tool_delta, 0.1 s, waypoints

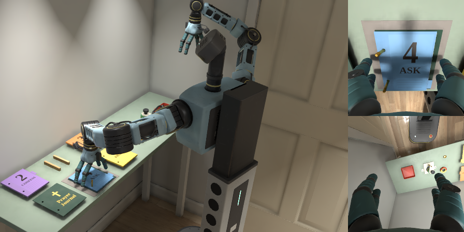R 147 688 1981, 0 100 0, -69 0 -72, 112, tips 19 -66 131, 19 66 131, -19 66 131, -19 -66 131. L -261 1076 1413, 0 100 0, 50 0 86, 112, tips 19 74 126, 19 -74 126, -19 -74 126, -19 74 126. Base. Camera 1104, 4 48 88, 100 -8 0

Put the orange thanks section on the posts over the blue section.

R501500499500500500500t500500500i500500500m500500500r500500500 L546539458499499500500t500501500i500500499m500499499r500501499 B500500500
